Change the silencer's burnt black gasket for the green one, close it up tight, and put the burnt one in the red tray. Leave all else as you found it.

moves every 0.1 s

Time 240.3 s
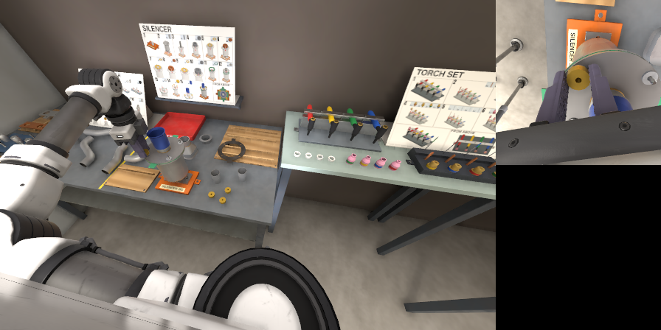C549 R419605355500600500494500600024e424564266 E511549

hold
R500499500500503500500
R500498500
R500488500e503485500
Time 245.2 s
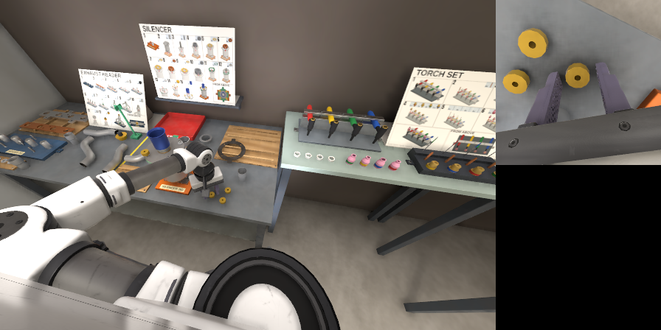C549 R470653342500600500409500457040e424568269 E511549

R500500500
hold
hold
hold
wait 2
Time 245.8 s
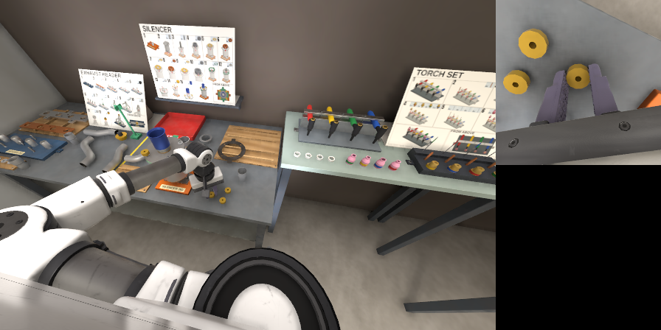C549 R470653342500600500409500457024e424568269 E511549

R500487500
R500472500
R499458500500499500500
R498451501500498500500
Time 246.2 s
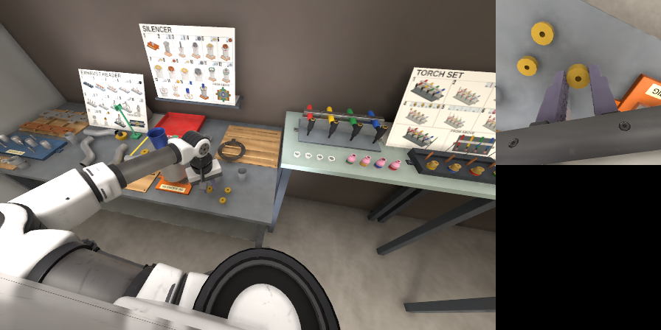C549 R470642342500600500410500457024e424562267 E511549

R496448504500492500500e504477492
R494448508500484500500
R489451513500472500500
R484454518500462500500e505487505
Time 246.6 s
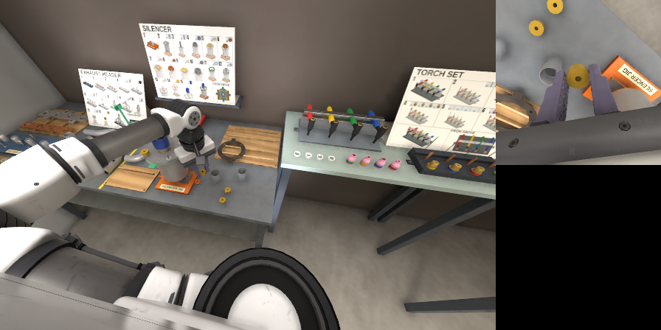C549 R466617346500600501427500431024e427551265 E511549

R480460523500453500500e504496511
R478465525500447500500e504500515
R478467525500445501500e507491515
R478468525500444501500e508490517
